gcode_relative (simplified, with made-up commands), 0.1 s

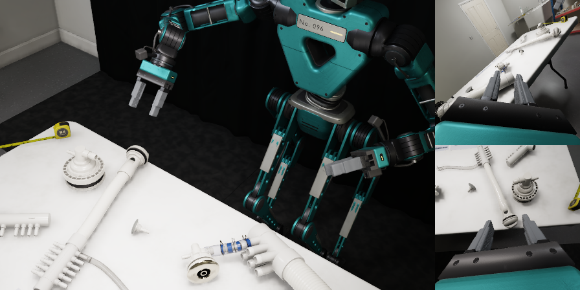R 536 -287 926, 63 3 -77, 10 -99 4, 62. L 417 244 913, 81 -57 -14, -51 -57 -64, 32. Camera 1339 586 1729, -62 -47 -62, -62 78 2

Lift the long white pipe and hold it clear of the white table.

T1 G91 G1 X19.9 Y7.7 Z-10.2 A-2.1 B0.0 C1.6 S62.0
T2 G91 G1 X0.7 Y-9.4 Z-1.8 A2.5 B-3.1 C-1.1 S31.6
